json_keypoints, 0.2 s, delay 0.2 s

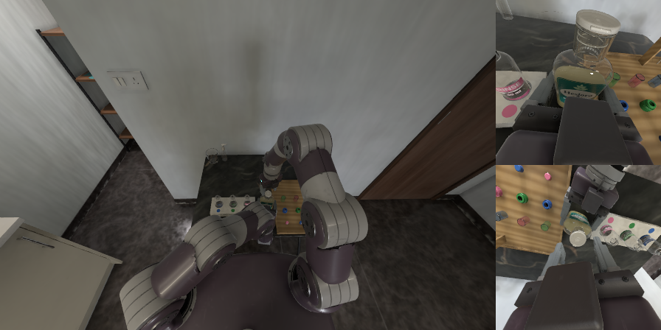R 454 -154 196, 0 0 -100, -33 94 0, 56. L 457 -157 65, 91 -23 -34, -25 -97 0, 79. Base. Head -6 49. Camera 20 -10 892, 66 -6 -75, -10 -100 0
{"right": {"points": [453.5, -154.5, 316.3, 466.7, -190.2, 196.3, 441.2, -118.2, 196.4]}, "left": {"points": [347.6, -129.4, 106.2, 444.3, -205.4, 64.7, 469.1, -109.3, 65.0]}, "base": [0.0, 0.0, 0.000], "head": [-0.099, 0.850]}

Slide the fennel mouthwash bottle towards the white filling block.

{"right": {"points": [450.4, -156.2, 290.2, 463.6, -191.8, 170.1, 438.2, -119.8, 170.3]}, "left": {"points": [347.8, -129.4, 106.5, 445.8, -200.6, 65.1, 468.1, -114.1, 65.3]}}
